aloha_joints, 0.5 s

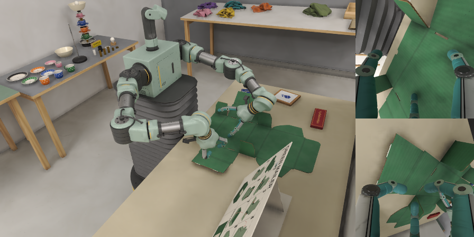R joints 87 58 -87 98 -95 86 101, 493 -244 77, -1 46 -89, -1 89 46, 41, tips 0 -26 131, 26 15 132, -26 15 132. L joints 85 -3 -102 38 -113 147 45, 467 11 45, -70 -1 -72, 35 87 -34, 142, tips 0 82 146, 71 -41 147, -70 -42 147. Torso joints 256. Base. Camera 904 -1035 878, -49 66 -58, 84 54 -8
[1.489, -0.050, -1.782, 0.661, -1.973, 2.562, 0.792, 1.00, 0.000, 0.082, 0.146, 0.071, -0.041, 0.147, -0.070, -0.042, 0.147, 1.511, 1.005, -1.527, 1.709, -1.660, 1.508, 1.766, 0.29, 0.000, -0.026, 0.131, 0.026, 0.015, 0.132, -0.026, 0.015, 0.132, 0.256, 0.000, 0.000, 0.000]

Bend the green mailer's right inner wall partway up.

[1.473, -0.057, -1.796, 0.636, -1.972, 2.566, 0.761, 1.00, 0.000, 0.082, 0.147, 0.070, -0.040, 0.147, -0.081, -0.034, 0.144, 1.532, 0.970, -1.666, 1.725, -1.916, 1.558, 1.831, 0.31, 0.000, -0.030, 0.132, 0.026, 0.015, 0.133, -0.026, 0.015, 0.133, 0.256, 0.000, 0.000, 0.000]
